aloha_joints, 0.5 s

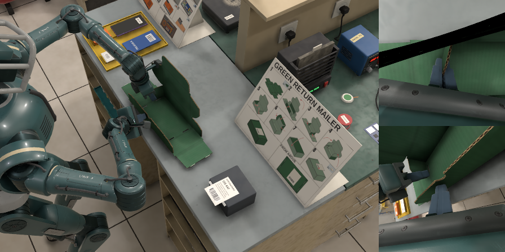R joints 92 38 -111 126 27 -47 131, 449 -10 911, 59 52 -62, 0 -76 -65, 0. L joints 90 29 -98 95 74 -74 70, 524 92 877, 28 -2 -96, 0 -100 2, 2. Torso joints 350. Base. Camera 248 -1022 2278, 21 54 -82, 93 -38 -1
[1.562, 0.503, -1.714, 1.662, 1.290, -1.299, 1.218, 0.02, 1.612, 0.663, -1.933, 2.200, 0.477, -0.814, 2.295, 0.00, 0.350, 0.000, 0.000, 0.000]

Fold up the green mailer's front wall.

[1.550, 0.493, -1.729, 1.643, 1.290, -1.301, 1.205, 0.00, 1.751, 0.581, -2.039, 1.990, 0.824, -0.566, 2.088, 0.00, 0.348, 0.000, 0.000, 0.000]
